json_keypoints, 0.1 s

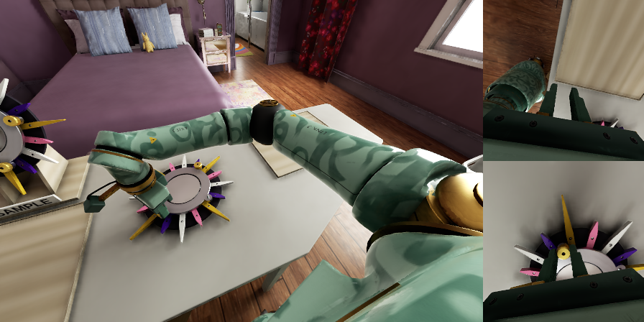R 519 -10 47, 1 0 -100, 94 34 1, 23. L 414 277 163, -1 0 -100, 96 -27 -1, 24. Base. Head -37 46. Camera 210 -48 468, 55 -42 -72, -60 -80 0
{"right": {"points": [518.3, -9.6, 167.5, 499.2, -17.0, 47.3, 539.7, -2.2, 47.7]}, "left": {"points": [415.4, 276.6, 283.2, 435.3, 270.7, 162.9, 392.7, 282.6, 163.4]}, "base": [0.0, 0.0, 0.000], "head": [-0.645, 0.804]}

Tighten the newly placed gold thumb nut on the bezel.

{"right": {"points": [518.4, -10.4, 163.9, 492.0, -18.6, 43.8, 545.2, -0.9, 44.0]}, "left": {"points": [415.7, 276.4, 283.0, 435.6, 270.6, 162.8, 393.0, 282.4, 163.3]}}
